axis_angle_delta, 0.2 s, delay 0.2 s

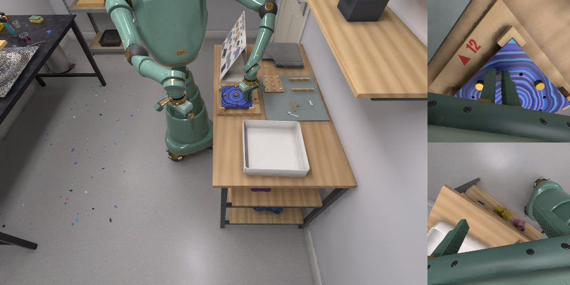R 598 -153 1058, 0 0 -100, -89 -45 0, 110. L 423 282 867, -1 0 -100, 14 -99 0, 11. Base. Camera 1249 -270 1797, -54 22 -82, 39 92 -2

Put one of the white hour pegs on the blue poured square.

right position: 0.0 0.0 0.0; rotation: -0.39 0.36 -0.85 0.1
left position: 0.0 0.1 0.0; gripper: 2.7
base: 0.0 0.0 0.0
